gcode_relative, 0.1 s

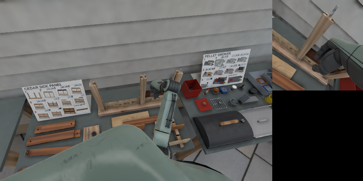R 418 476 927, -3 -1 -100, 21 98 -1, 22, tips 20 36 149, 27 77 150, 5 76 150, -16 77 145. Base. Head 63 54. Camera 63 65 1696, 27 53 -81, 89 -45 0

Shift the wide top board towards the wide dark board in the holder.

G91 G1 X-21.8 Y-7.9 Z-5.9 A0.0 B0.0 C0.0 S22.0
